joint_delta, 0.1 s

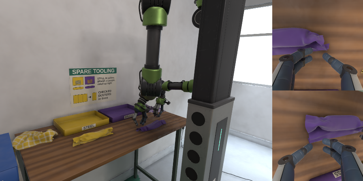R joints -10 -15 98 -22 -85 -84, 353 -172 895, -3 31 -95, -11 94 32, 24, tips 0 -21 145, 12 20 147, -12 20 146. L joints -45 -2 83 -31 -106 -53, 337 40 886, 0 0 -100, 11 99 0, 24, tips 0 21 145, 12 -20 146, -12 -20 147. Torso joints 839. Base. Camera -430 777 1344, 73 -66 -21, -66 -75 4

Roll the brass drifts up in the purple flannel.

R512507490513488534501t500500500i500500500m500500500 L509514479519485540501t500499500i500501500m500501500 B500500500
